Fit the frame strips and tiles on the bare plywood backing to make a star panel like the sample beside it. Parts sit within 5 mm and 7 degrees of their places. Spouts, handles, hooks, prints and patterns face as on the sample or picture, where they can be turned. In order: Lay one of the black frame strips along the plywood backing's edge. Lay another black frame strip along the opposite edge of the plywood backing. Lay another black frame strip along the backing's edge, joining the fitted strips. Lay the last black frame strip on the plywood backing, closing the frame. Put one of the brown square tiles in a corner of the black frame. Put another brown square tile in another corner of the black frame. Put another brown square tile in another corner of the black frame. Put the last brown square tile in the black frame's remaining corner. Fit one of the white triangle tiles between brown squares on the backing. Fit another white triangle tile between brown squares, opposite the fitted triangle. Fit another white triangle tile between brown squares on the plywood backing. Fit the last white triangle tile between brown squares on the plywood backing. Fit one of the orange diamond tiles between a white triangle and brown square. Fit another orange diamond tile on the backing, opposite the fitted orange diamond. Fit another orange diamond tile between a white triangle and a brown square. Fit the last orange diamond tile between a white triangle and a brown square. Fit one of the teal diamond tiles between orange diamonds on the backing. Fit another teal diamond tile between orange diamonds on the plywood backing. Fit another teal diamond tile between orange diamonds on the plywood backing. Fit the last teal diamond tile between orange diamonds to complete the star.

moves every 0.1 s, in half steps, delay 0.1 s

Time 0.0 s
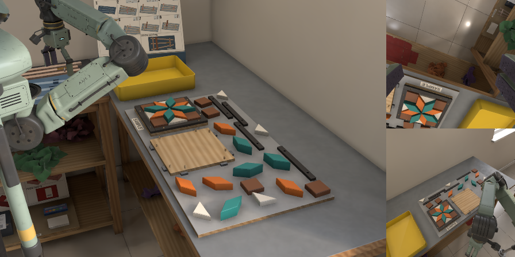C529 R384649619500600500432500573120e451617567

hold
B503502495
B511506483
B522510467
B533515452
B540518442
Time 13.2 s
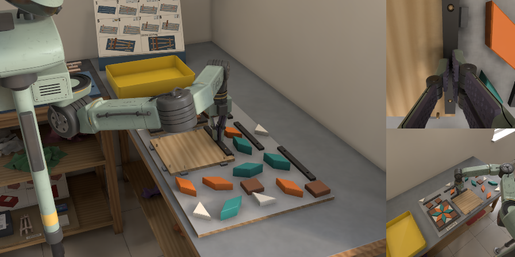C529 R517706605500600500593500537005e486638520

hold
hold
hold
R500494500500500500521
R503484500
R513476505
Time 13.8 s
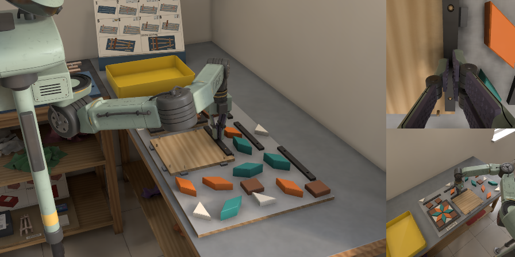C529 R517704605500600500593500537006e486637520

R526474511
R549480521
R569488529
R582496534
R583500535
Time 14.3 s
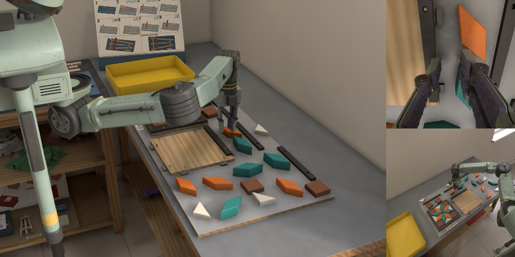C529 R529698610500600500593501537026e490637531

R578506532
R567510529
R546510518
R529508511
R514506504
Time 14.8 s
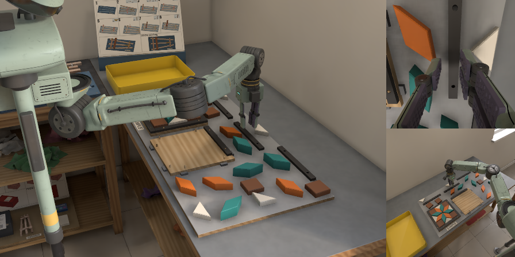C529 R545700617499600499593501537026e494640543

R504502502501500499500
hold
hold
B499500500
B497501500
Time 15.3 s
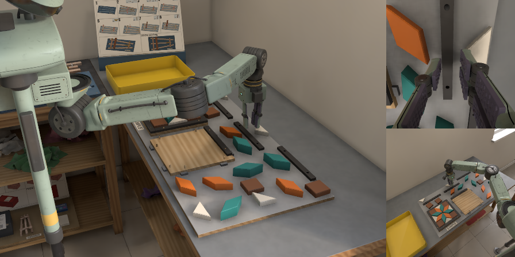C529 R547700617500600500593500537026e494641544

R500500500 B495502500
B495502500
hold
hold
hold
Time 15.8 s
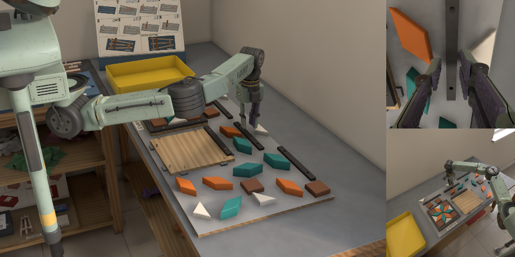C529 R545700618500600500593500537026e492641544

hold
hold
R500510500
R501520501
R501528501
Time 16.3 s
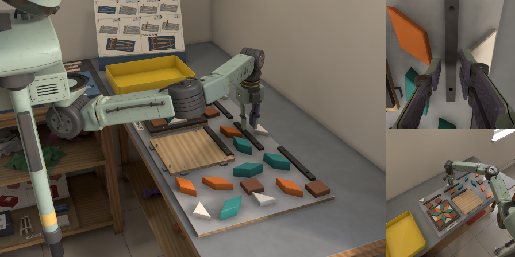C529 R545702618500600500593500537026e493641544

R501532501
R500530500
R500526500500500500497
R500516500
R500510500
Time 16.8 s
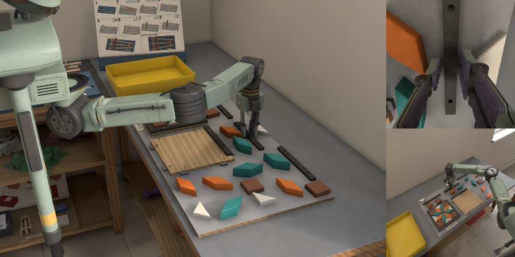C529 R545709618500600500593500537025e493645544

hold
hold
R500500500500500500486
hold
hold
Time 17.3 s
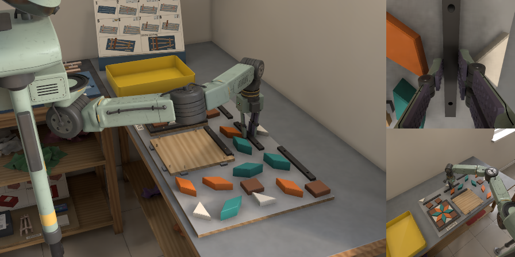C529 R545710618500600500593500537019e493646544

hold
hold
hold
hold
hold
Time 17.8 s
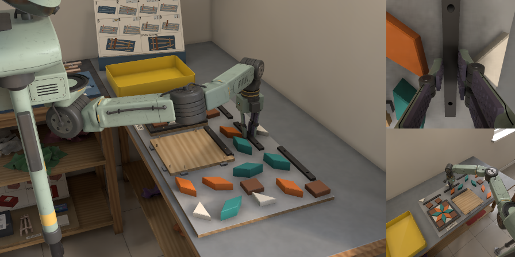C529 R545710618500600500593500537019e493646544

R500490500
R500478500
R500462500
R499452499
R488454492
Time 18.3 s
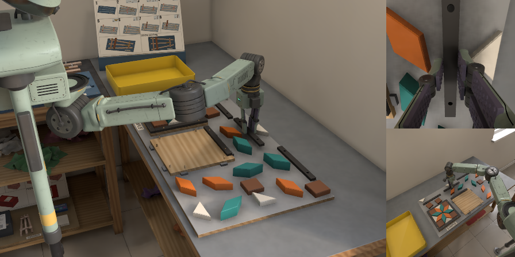C529 R545704618500600500593500537019e493643544

R471464486
R443476473
R423488462
R410496455
R405500454
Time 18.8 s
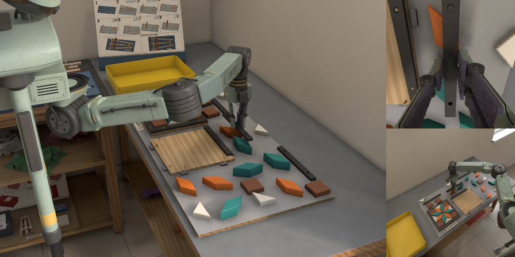C529 R532697611501600500593499537019e489637533

R402500454
R405500454
R400500453
R403500453
R405500454
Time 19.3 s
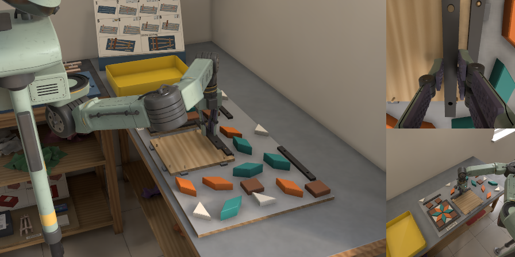C529 R503697597501600500593499537019e477632510

R405502454
R405506454
R405510454
R413518460
R427524467
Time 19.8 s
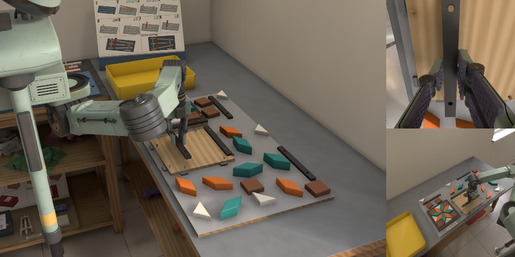C529 R480699586501600500593499537019e467631498

R447522475
R467514484
R485508492
R496502498
hold
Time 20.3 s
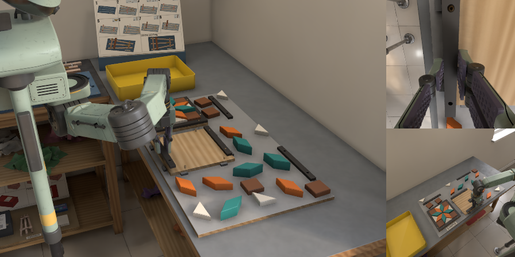C529 R470703581500600500593500537019e461633491

hold
R500502500
R500504500
R500508500
R501510501
R501512501
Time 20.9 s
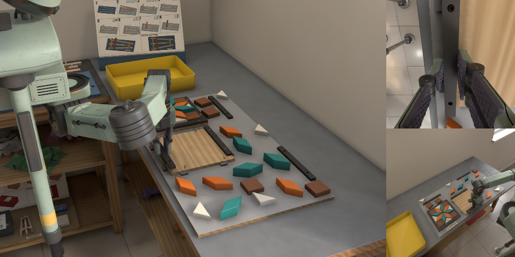C529 R470704581500600500593500537019e461633492

R500512500
R499510499
R500512500
R500514500
R500516500
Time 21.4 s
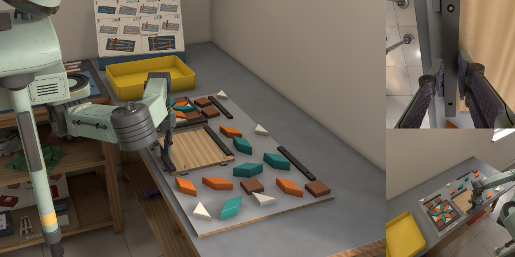C529 R470707581500600500593500537019e462634492

R500516500
R500516500
R500518500
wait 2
R500510500500500500500
R500502500500500500510
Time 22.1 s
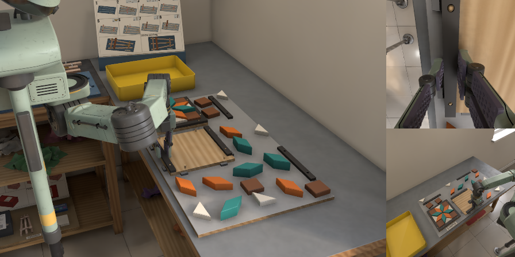C529 R470707581500600500593500537019e462634492

R500500500500500500509
hold
hold
hold
hold
R500490500
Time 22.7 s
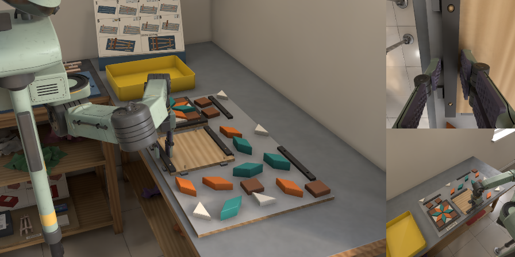C529 R470707581500600500593500537028e462634492

R501480499500500500506
R504468499
R510462499
R534464496
R560474494
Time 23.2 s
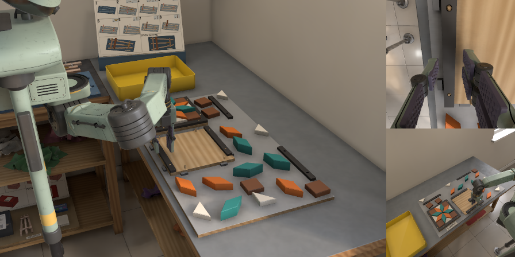C529 R471701581500600500593500537034e461632491

R582486493
R595496492
R604500492
R604500492
R605500491
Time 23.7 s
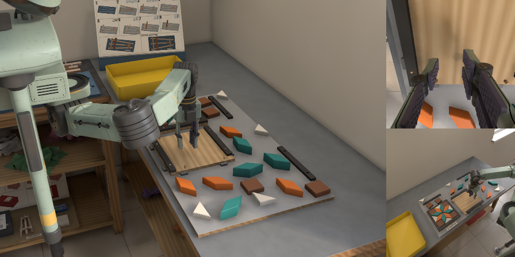C529 R493697579500600500593500537034e464634494

R605500491
R605502491
R605500491
R605500491
R604500492
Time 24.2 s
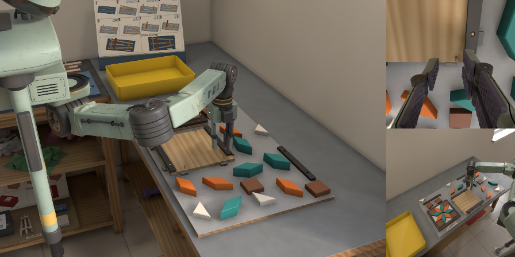C529 R522697577499600500593501537034e472637501

R605502491
R607500492
R607500492
R604500492
R605502491
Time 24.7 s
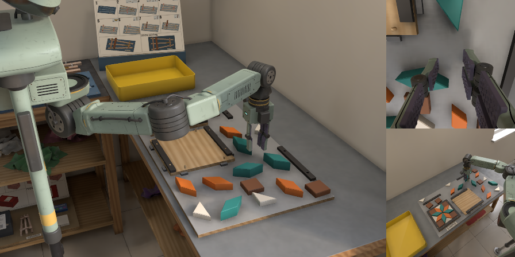C529 R550697574499600500593501537034e482640515

R604504492
R597508493
R582514496
R560514497
R537510499
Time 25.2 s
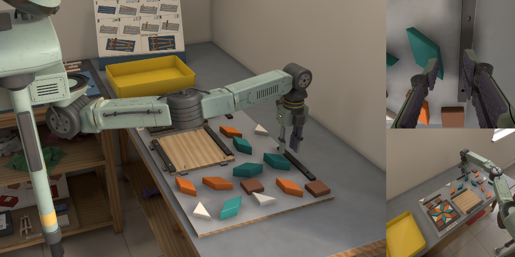C529 R577699572499600500593501537034e493646543

R517504501
R506500500
hold
hold
R501510501500502500500
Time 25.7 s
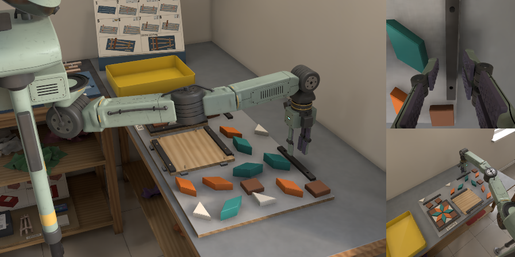C529 R580700572500600500593500537034e494647546

R503522500
R503532500500500500500
R501534501
R500532500
R500526500500500500490
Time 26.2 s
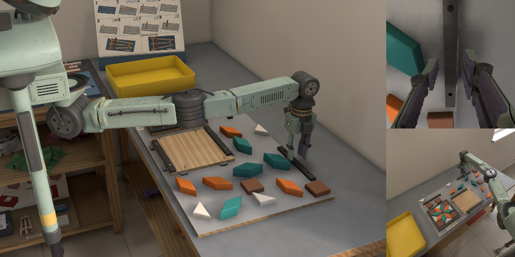C529 R580706572500600500593500537034e494650546

R500518500
R500510500
R500504500
hold
R500500500500500500485
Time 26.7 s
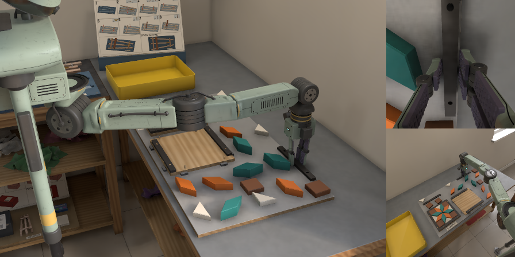C529 R580710572500600500593500537024e494652545

hold
hold
hold
hold
hold
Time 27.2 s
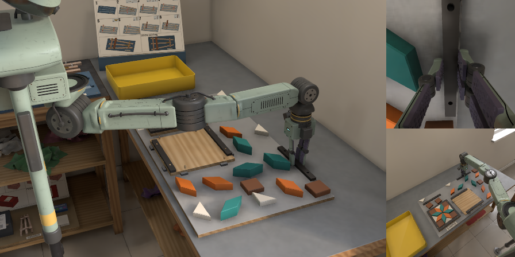C529 R580710572500600500593500537019e494652545

hold
hold
R500490500
R500478500
R497462500
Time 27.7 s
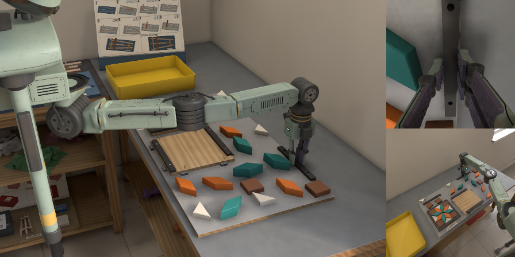C529 R580710572500600500593500537019e494651545

R493452501500504500500
R479452500500514500500
R463462498500522500500
R449476498500530500500
R439488498501536501500
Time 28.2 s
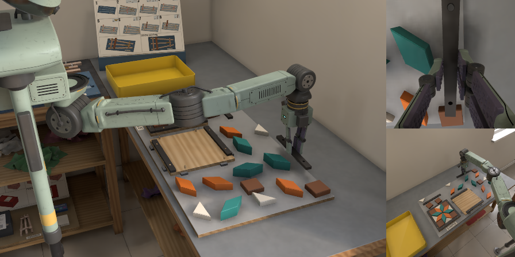C529 R576699572501600499596499528019e492645538

R435494497501540501500
R435498497501540501500
R434500498501540501500
R435502500501540501500
R436502498501540501500
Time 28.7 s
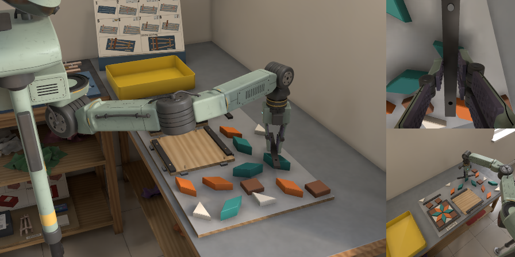C529 R559697572501600500600499493019e485640519

R436500498501538501500
R434500498501538501500
R436500498501538501500
R436500498500540503500
R436500498500540503500
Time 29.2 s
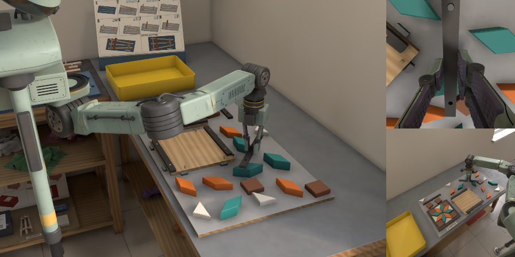C529 R540697571501600500589499455019e475635505

R436500498501538501500
R436500498501538501500
R436500498501540501500
R436500498500538500500
R436506498500538500500e470492473
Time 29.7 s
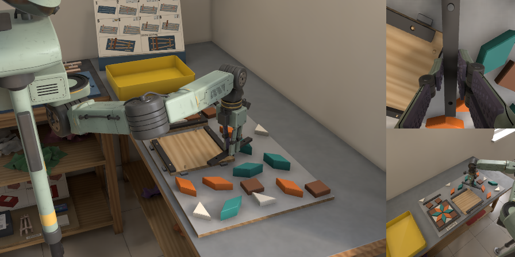C529 R524697570500600500569500428019e468631499

R436512498500538503500e479518471
R445520499500534503500e484520477
R453526499501530501500e484510482
R466522498500522500500
R477514499500512500500
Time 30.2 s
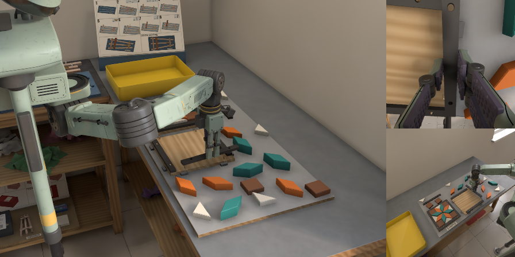C529 R509701570500600500542500409019e462632492

R492506500500506500500
hold
R500500500
hold
R500502500
R501504499
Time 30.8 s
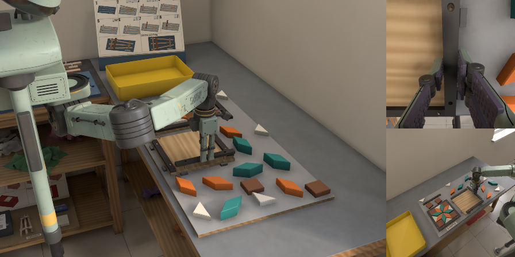C529 R506703570500600500537500407019e461632491

R499508499
R499510499
R500512500
R500512500
R500512500
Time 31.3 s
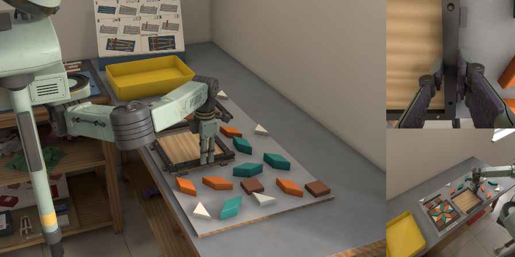C529 R505705570500600500537500407019e461633491

R500514500500498500500
R500516500
R500516500
R500516500
R500516500
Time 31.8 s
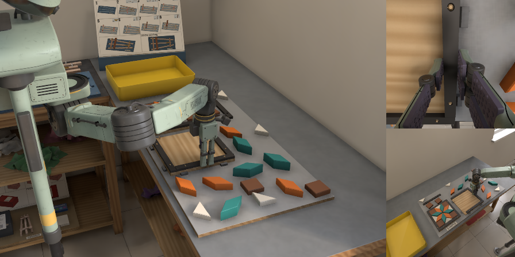C529 R505707570500600500537500407019e462634491

R500518500
R500520500
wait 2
R500510500
R500504500501500501510
R500502500501500501509
R500500500
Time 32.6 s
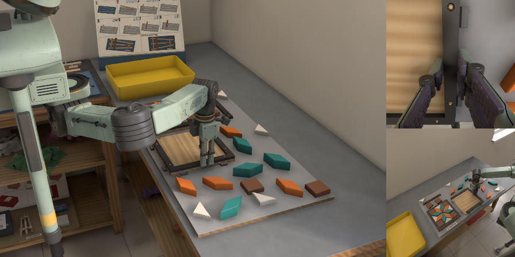C529 R505707570500600500537500407020e461634491

hold
hold
hold
R500492500
R500480500500500500506
R500468503
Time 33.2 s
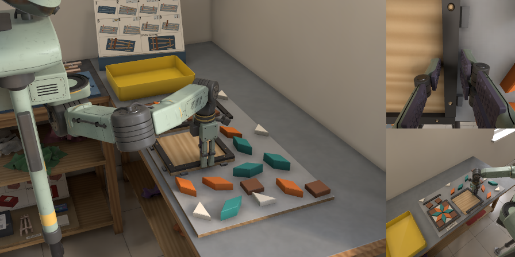C529 R505707570500600500537501407028e461634491

R501460510500496500500
R506464530499486501500
R510474553500478500500
R513488574500470500500
R516494586500464500500
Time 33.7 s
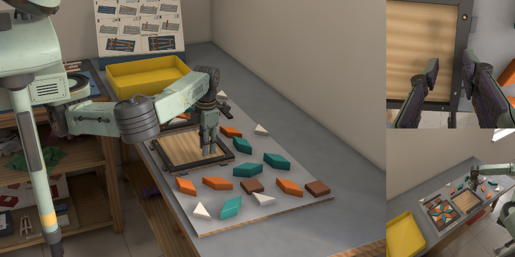C529 R507698578500600500548500412034e468631499

R514498590500462500500
R515500591500460500500
R514502590500462500500
R514502593501462499500
R515500589501462499500
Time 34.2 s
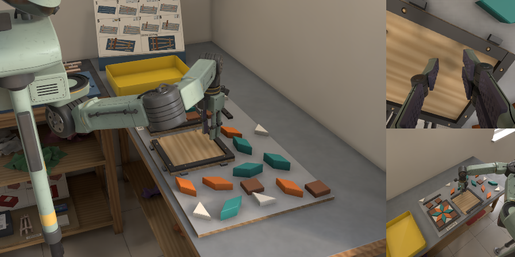C529 R510697600499600500574500432034e480632515

R515498591501460499500
R515500591501460499500
R515502591501462499500
R514500590501462499500
R515500589501462499500
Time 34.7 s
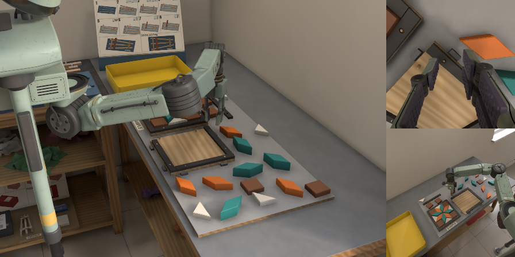C529 R514698625499600500593501463034e490636538

R515500589501462499500
R515500591501462499500
R515500591500462497500
R515500591500462497500
R517502590501462499500
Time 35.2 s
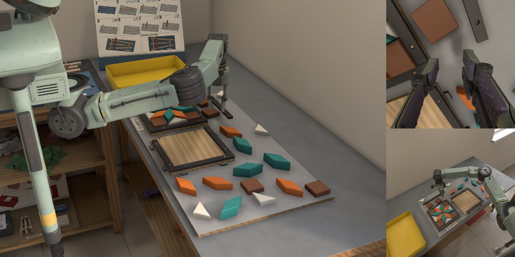C529 R518697649500600500600500499034e493639563

R515504589500462500500
R514510581501466499500
R512514570501470499500
R510514547501478499500
R506512530501486499500
